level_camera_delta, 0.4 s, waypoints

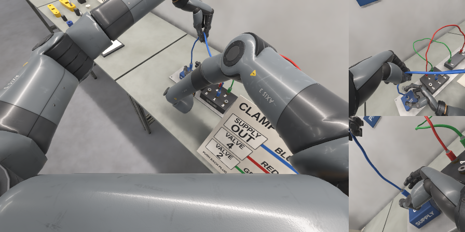R 88 519 561, -27 4 96, 96 -6 27, 42, tips 17 18 123, 26 76 125, 6 76 125, -13 41 67. L 109 335 515, 19 94 -28, -86 2 -51, 0, tips 16 -43 124, 24 -51 125, 6 -46 124, -14 -43 57. Base. Head 0 62. Camera 621, 0 88 47, 100 0 0

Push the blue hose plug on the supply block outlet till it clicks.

R501502500500500500499t500500500i500499500m500499500r500500501 L497504499t505470485i498518492m500513492r500500500 B500500500
